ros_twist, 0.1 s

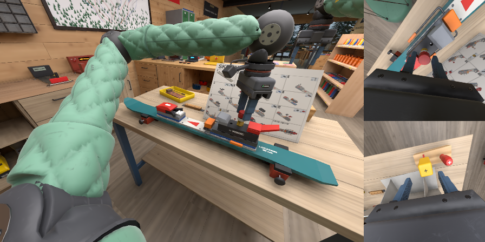R 976 -88 1139, 0 0 -100, 5 -100 0, 68. L 538 66 1025, 0 0 -100, 85 53 0, 39. Base. Camera 138 49 1223, 70 45 -55, 54 -84 0

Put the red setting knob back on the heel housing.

right_twist: {linear: {x: 0.000, y: 0.000, z: 0.000}, angular: {x: 0.00, y: 0.00, z: 0.00}}
right_gripper: {position: 0.068}
left_twist: {linear: {x: -0.001, y: 0.000, z: 0.003}, angular: {x: 0.00, y: 0.00, z: 0.07}}
left_gripper: {position: 0.044}
cmd_vel: {linear: {x: 0.000, y: 0.000}, angular: {z: 0.00}}
